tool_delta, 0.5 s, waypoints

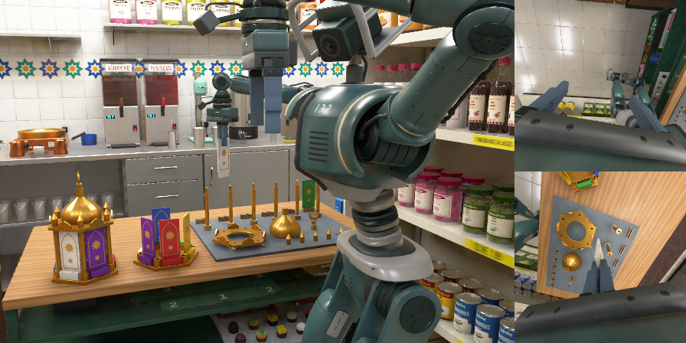R -121 203 1596, 0 100 0, -78 0 63, 3. L 10 54 668, 0 100 0, -17 0 99, 110. Base. Camera 538, 0 19 98, 100 1 0

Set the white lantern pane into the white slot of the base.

R697525492500500456497 L500500500 B500500500
